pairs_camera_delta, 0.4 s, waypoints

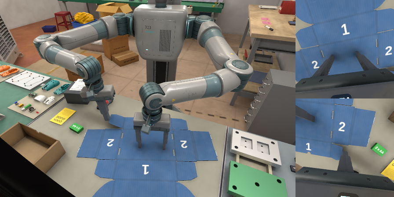R -190 87 766, 11 77 62, -99 6 10, 0. L 17 194 683, 1 78 63, -100 -5 8, 90. Base. Camera 595, -1 -78 -63

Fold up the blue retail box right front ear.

R: position x=+46 y=-12 z=-12 rotation rx=-0.5 ry=+5.6 rz=-6.7 grip=+1 | L: position x=-3 y=+9 z=+9 rotation rx=+0.2 ry=+0.2 rz=+0.1 grip=+1 | base forward=+0 left=+0 turn_left=+0.0
